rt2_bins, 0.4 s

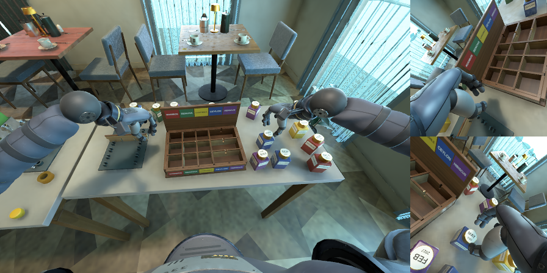R 499 -292 117, 0 0 -100, 97 22 0, 42, tips 15 18 124, 23 75 125, 7 76 125, -10 40 66, -22 39 60. L 493 168 132, 2 -1 -100, -77 63 -2, 18, tips 15 -30 124, 24 -63 126, 6 -63 125, -10 -40 66, -21 -39 60. Base. Head -5 51. Camera 126 -7 552, 63 -5 -78, -9 -100 0

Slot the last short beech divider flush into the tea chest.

0 128 128 128 128 128 128 142 128 128 128 128 128 128 128 128 128 128 128 128 128 128 128 157 184 110 127 130 186 207 128 128 128 128 128 128 128 128 128 128 128 128 128 128 128 128 128 128 128 128
